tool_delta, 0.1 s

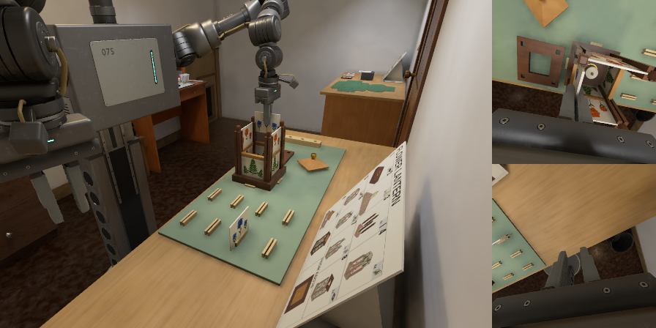R -250 226 306, 0 100 0, -69 0 -73, 22. L 74 303 911, 0 100 0, -47 0 -88, 2. Base. Camera 1312, 0 46 89, 100 1 0

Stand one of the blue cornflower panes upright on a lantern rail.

R501500500500500500500 L500500534500500500498 B500500500
